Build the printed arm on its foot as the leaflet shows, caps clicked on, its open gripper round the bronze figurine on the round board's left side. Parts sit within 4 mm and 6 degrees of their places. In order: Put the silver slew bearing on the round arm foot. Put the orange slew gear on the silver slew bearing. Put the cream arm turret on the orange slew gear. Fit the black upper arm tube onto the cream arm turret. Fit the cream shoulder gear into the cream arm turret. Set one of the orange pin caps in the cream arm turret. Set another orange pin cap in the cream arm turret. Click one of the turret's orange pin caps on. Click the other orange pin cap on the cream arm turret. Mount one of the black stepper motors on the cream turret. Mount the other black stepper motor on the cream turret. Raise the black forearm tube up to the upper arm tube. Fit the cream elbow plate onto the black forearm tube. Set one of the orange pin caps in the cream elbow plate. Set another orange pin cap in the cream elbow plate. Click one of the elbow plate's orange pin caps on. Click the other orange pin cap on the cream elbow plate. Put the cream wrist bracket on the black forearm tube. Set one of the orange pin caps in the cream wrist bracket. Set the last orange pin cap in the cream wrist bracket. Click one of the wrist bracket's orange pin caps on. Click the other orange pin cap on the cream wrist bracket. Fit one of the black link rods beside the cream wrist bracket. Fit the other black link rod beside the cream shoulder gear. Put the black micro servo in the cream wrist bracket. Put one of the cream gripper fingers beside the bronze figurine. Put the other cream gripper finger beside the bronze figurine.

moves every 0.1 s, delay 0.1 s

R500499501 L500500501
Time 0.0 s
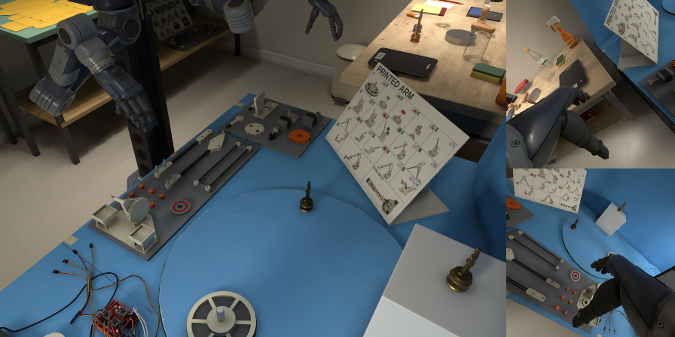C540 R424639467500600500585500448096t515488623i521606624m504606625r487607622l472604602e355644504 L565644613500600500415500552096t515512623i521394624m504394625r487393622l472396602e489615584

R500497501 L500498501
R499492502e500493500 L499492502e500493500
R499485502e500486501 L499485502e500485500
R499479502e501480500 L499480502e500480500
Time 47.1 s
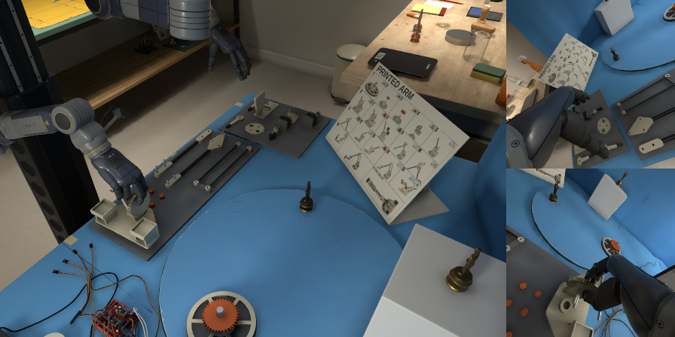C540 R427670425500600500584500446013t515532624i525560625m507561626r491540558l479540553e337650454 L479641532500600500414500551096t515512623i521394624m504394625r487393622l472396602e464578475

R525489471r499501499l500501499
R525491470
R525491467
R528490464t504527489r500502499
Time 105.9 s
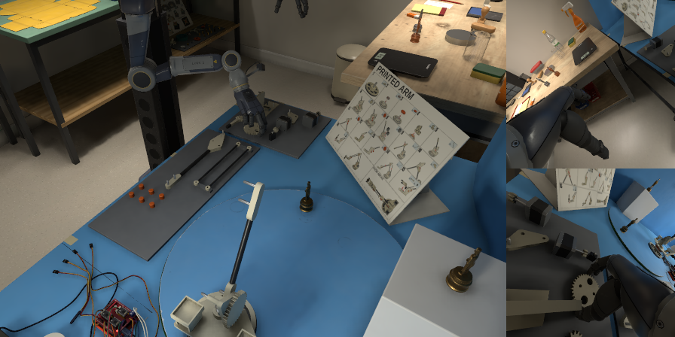C540 R501698541501600499554499416071t515501624i524582625m506592625r490540566l479539559e407655558 L538641662500600500413500549096t515512623i521394624m504394625r487393622l472396602e524578606

Rt500509501i500498500m500496501r500500499l500501499
Rt500512501i499496500m500494501r500500497l501500497
hold
Rm500494500r500500497l501500497
Rr500500497l501500497
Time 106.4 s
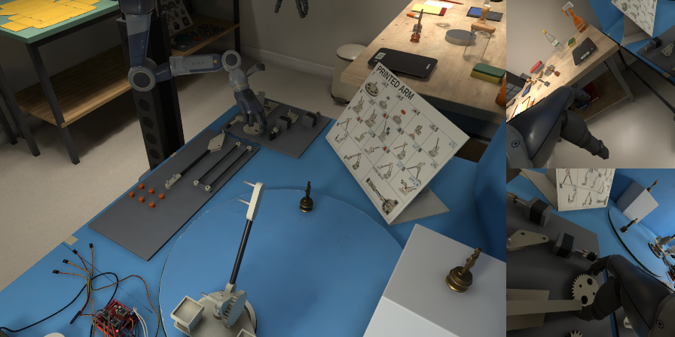C540 R501698541501600499554499416070t515502624i523582625m506592625r490540563l479539556e407655558 L539641662500600500413500549096t515512623i521394624m504394625r487393622l472396602e524578606

hold
Ri500495500m500497500r500500497l500500498
Re500500494
Rm500498500r500501497l500501498e501500490
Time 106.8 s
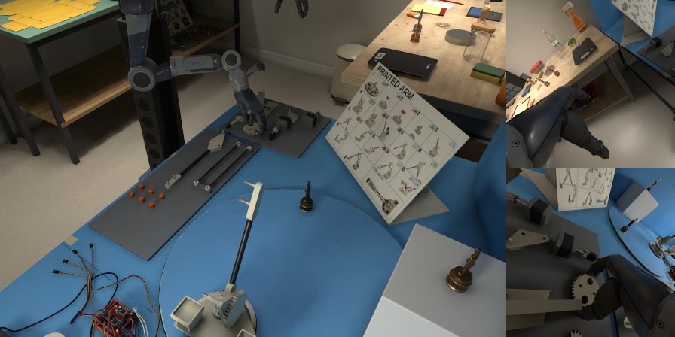C540 R501698541501600499554499416068t515502624i524582625m506589625r490540560l479539554e407655557 L538641662500600500413500549096t515512623i521394624m504394625r487393622l472396602e524578606

Re501499488
Re502498484
Rt501511500r499501498l500501499e503498479
R498502500
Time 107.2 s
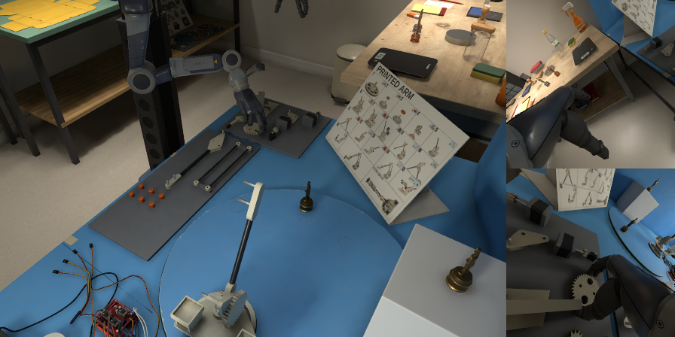C540 R501698541501600499554499416068t515503624i524582626m506588625r490541557l479540552e408654550 L538641662500600500413500549096t515512623i521394624m504394625r487393622l472396602e524578606

R499500500
R499495499
R499489499m500498500r500502499l500501499e502500499
R501481498t501508500i499492499
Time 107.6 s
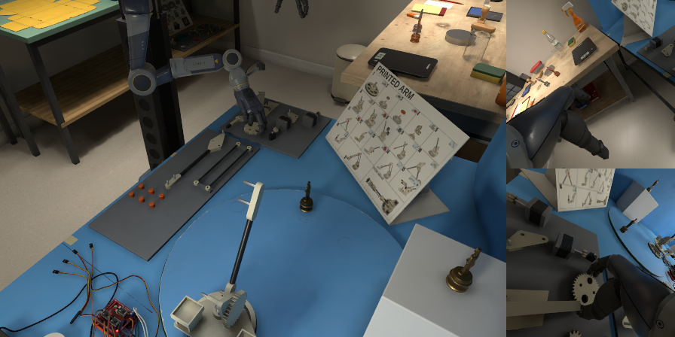C540 R501695540501600499554499416065t515505624i524584626m506586625r490542556l478541551e409655549 L539641662500600500413500549096t515512623i521394624m504394625r487393622l472396602e524578606

R503476494
R507472489
R512469483
R517468479
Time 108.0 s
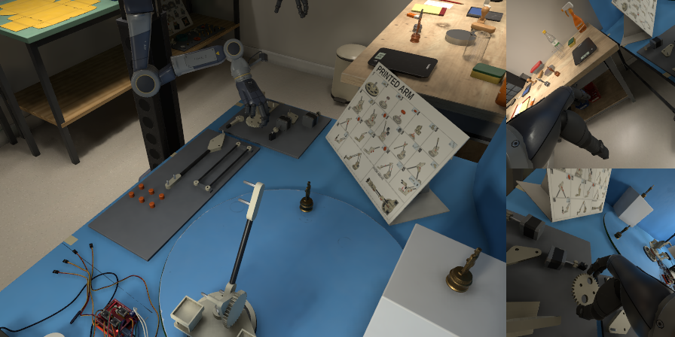C540 R505684536501600499554499416065t515504624i524583625m506586625r490543556l478542551e415653540 L539641662500600500413500549096t515512623i521394624m504394625r487393622l472396602e524578606

R521467476
R522467475
R521467475
R518471478
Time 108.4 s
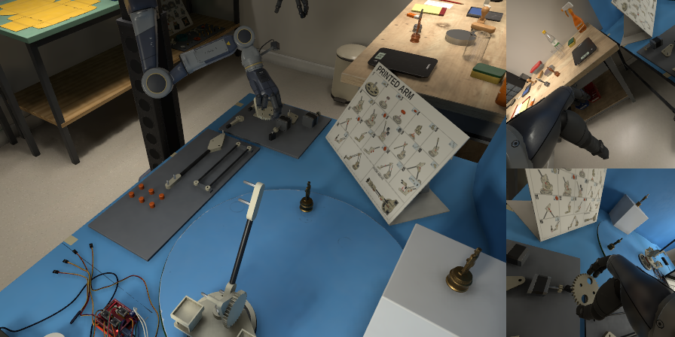C540 R515670525500600499554499416065t515504624i524583625m506586625r490543556l478542551e429646527 L539641662500600500413500549096t515512623i521394624m504394625r487393622l472396602e524578606

R515477482
R510484486
R506489491
R502494496
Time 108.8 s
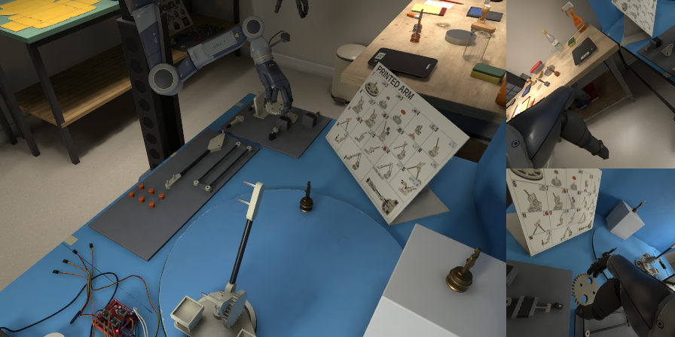C540 R520662519500600499554499416065t515504624i524583625m506586625r490543556l478542551e435641522 L539641662500600500413500549096t515512623i521394624m504394625r487393622l472396602e524578606

hold
hold
hold
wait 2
B500497500
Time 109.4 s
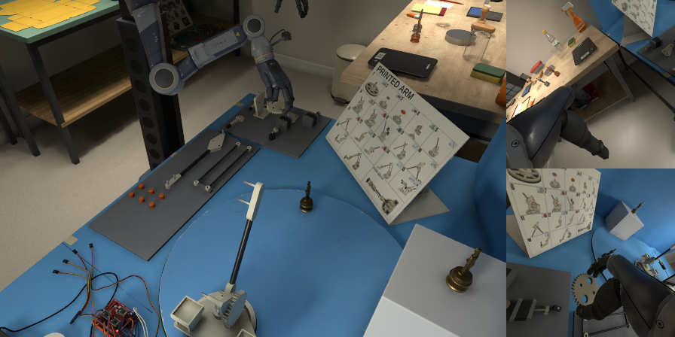C540 R520661518501600499554499416065t515504624i524583625m506586625r490543556l478542551e435641522 L539641662500600500413500549096t515512623i521394624m504394625r487393622l472396602e524578606

B501491500
B502483500
B502475500
R498500497 B502468499
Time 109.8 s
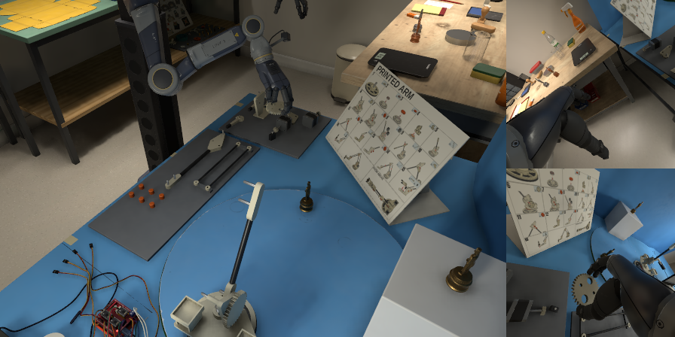C540 R518661514500600499554499416065t515504624i524583625m506586625r490543556l478542551e432641515 L537641658500600500413500549096t515512623i521394624m504394625r487393622l472396602e521578599

B503462499
B504456500
B505451500
B505446499
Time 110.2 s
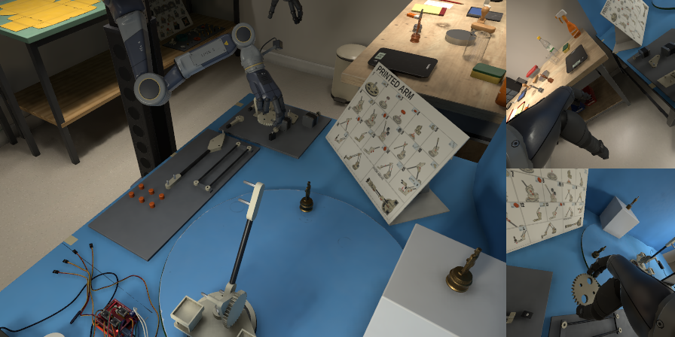C540 R510661497501600499554499416065t515504624i524583625m506586625r490543556l478542551e424641498 L529641641500600500413500549096t515512623i521394624m504394625r487393622l472396602e514578582

B505441499
B505437499
B506435499
B506433499
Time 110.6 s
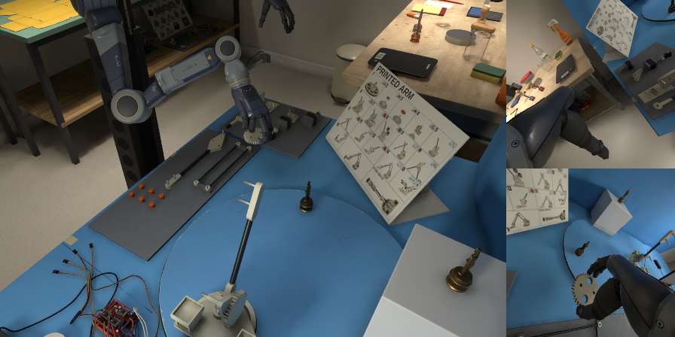C540 R499661472501600499554499416065t515504624i524583625m506586625r490543556l478542551e412641473 L518641616500600500413500550096t515512623i521394624m504394625r487393622l472396602e502578556

B506431500
B506431500
B506431499
B506432499
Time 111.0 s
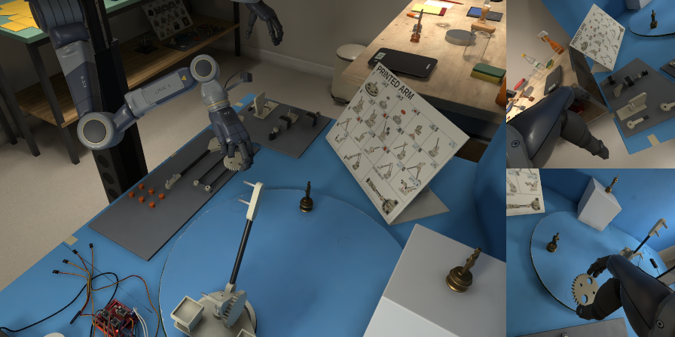C540 R486661444501600499554499416065t515504624i524583625m506586625r490543556l478542551e399641445 L505641588500600500413500550096t515512623i521394624m504394625r487393622l472396602e489578528

B506434499
B506437499
B505440499
B505444500
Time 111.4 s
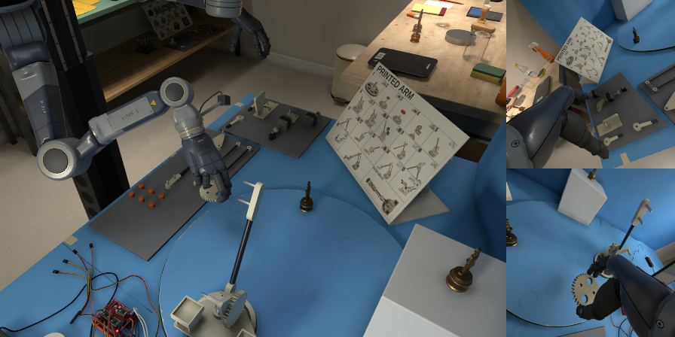C540 R472661414501600499553499415065t515504624i524583625m506586625r490543556l478542551e387641419 L492641558500600500413500550096t515512623i521394624m504394625r487393622l472396602e477578502

B504448500
B504454499
B504460499
B503467500
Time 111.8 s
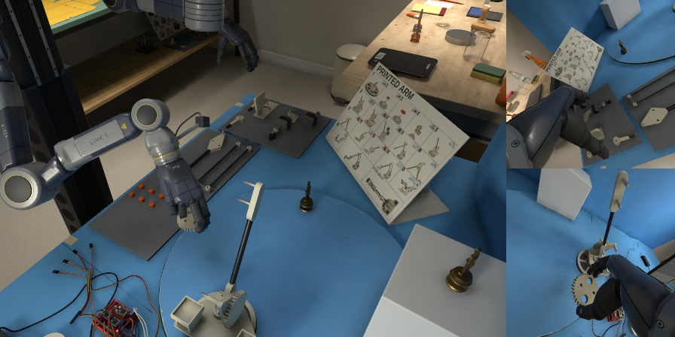C540 R464661397501600500553499415065t515504624i524583625m506586625r490543556l478542551e378641400 L484640540500600500414500550096t515512623i521394624m504394625r487393622l472396602e468578483

B502473500
B502480500
B501487500
hold
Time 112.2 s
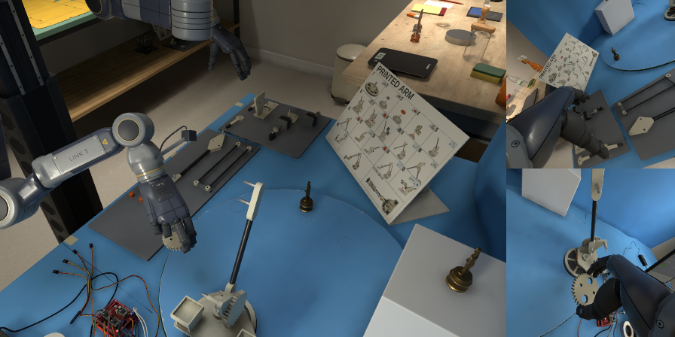C540 R459661387501600500553499415065t515504624i524583625m506586625r490543556l478542551e374641391 L479641530500600500413500550096t515512623i521394624m504394625r487393622l472396602e464578475

hold
hold
hold
hold
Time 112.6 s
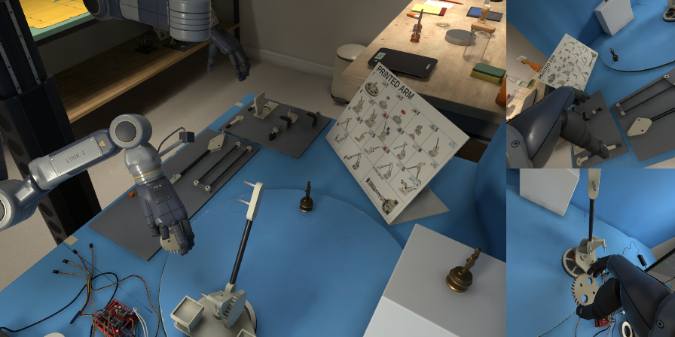C540 R459661387501600499553499415065t515504624i524583625m506586625r490543556l478542551e374641391 L479641531500600500413500550096t515512623i521394624m504394625r487393622l472396602e464578474

hold
R499499499498498500500
R500499500496497501500
R501500500494494501500
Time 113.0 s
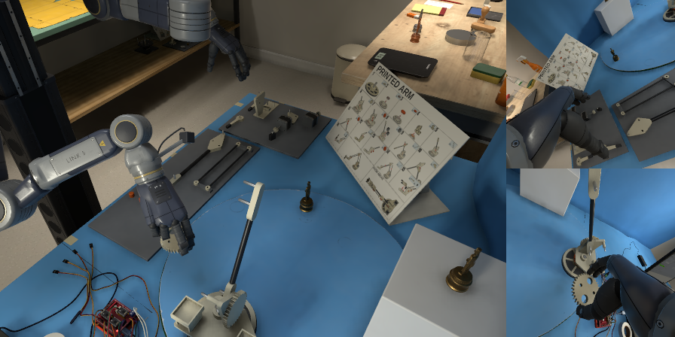C540 R459661386500600497555498416065t515504624i524583625m506586625r490543556l478542551e374641391 L479641530500600500414500550096t515512623i521394624m504394625r487393622l472396602e464578474

R502500500492492502500
R502500499489490503500
R503501498487488502500
R503501497487487502500
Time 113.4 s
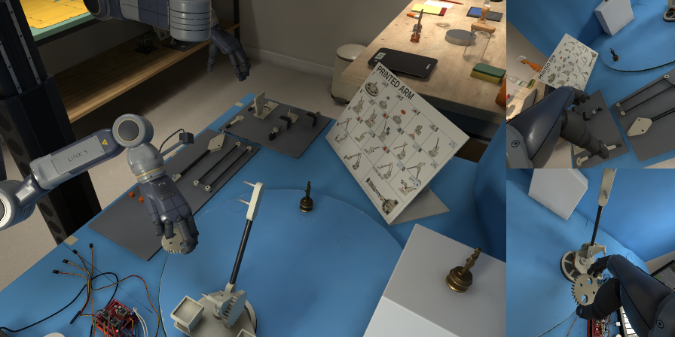C540 R461662385498598480568487428065t515504624i524583625m506586625r490543556l478542551e373641390 L479641530500600500414500550096t515512623i521394624m504394625r487393622l472396602e464578474

R503501498487487503500
R503500498487488503500
R503501498487488503500e496496492
R502501498487487503500
